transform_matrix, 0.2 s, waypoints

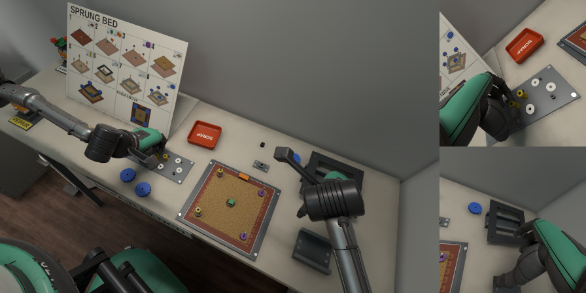R 561 -268 105, 0 1 -100, 98 -19 0, 59, tips 15 -3 124, 15 97 125, 6 43 74, -10 40 66, -21 39 60. L 422 144 12, 0 1 -100, -97 -24 0, 1, tips 18 -34 106, 19 -57 108, 7 -44 68, -10 -40 60, -21 -40 54. Base. Camera 257 -211 603, 45 34 -83, 65 -76 4
right matrix: 0.194 0.981 -0.004 0.561 0.981 -0.194 0.007 -0.268 0.006 -0.005 -1.000 0.105; gripper: 0.059; thumb: 0.015 -0.003 0.124; index: 0.015 0.097 0.125; middle: 0.006 0.043 0.074; ring: -0.010 0.040 0.066; little: -0.021 0.039 0.060
left matrix: 0.244 -0.970 -0.001 0.422 -0.970 -0.244 0.006 0.144 -0.006 -0.001 -1.000 0.012; gripper: 0.001; thumb: 0.018 -0.034 0.106; index: 0.019 -0.057 0.108; middle: 0.007 -0.044 0.068; ring: -0.010 -0.040 0.060; little: -0.021 -0.040 0.054
base: 0.000 0.000 0.000

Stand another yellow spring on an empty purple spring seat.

right thumb: 0.015 -0.003 0.125; index: 0.015 0.098 0.125; little: -0.021 0.040 0.059
left matrix: 0.244 -0.970 -0.001 0.421 -0.970 -0.244 0.006 0.144 -0.006 -0.001 -1.000 0.022; gripper: 0.000; thumb: 0.018 -0.035 0.105; index: 0.020 -0.054 0.106; middle: 0.007 -0.044 0.066; ring: -0.010 -0.041 0.059
